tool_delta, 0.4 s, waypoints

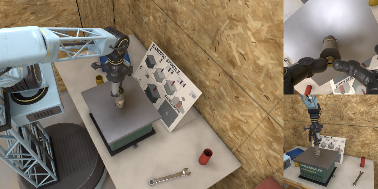R -83 857 647, 0 100 0, 15 0 99, 9, tips 0 -18 158, 30 95 176, 0 14 161, -30 96 176. Camera 1183, 2 81 58, 100 -2 0

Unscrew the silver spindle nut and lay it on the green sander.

R503497501500501409491t500504497i500500500m500491495r500500500
